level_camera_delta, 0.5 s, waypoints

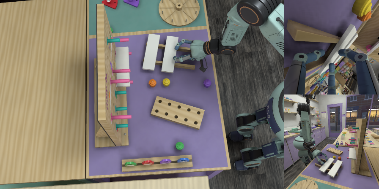R 94 1325 691, -78 61 14, -60 -80 10, 43, tips 0 -29 146, 25 15 146, -25 15 146. Base. Camera 1368, -6 94 35, 100 6 0

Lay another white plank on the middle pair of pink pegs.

R469501505500500500501i500500500m500500500
